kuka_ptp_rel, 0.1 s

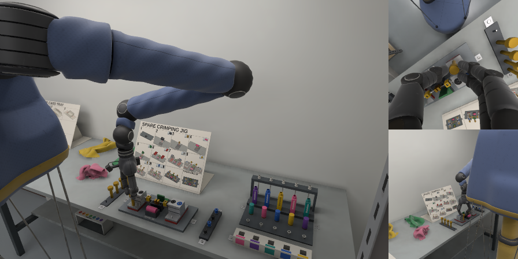R joints 75 37 -116 133 -72 -33 131, 406 -158 901, 0 -1 -100, 61 79 -1, 20, tips 0 -22 176, 15 19 177, -15 21 178. Torso joints 916. Base. Camera -276 -783 1543, 83 40 -38, 42 -91 -3

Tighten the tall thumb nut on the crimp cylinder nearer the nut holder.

PTP_REL {A1 0.27, A2 -0.08, A3 -0.20, A4 0.09, A5 0.08, A6 0.10, A7 -10.04}
GRIP(20.8)
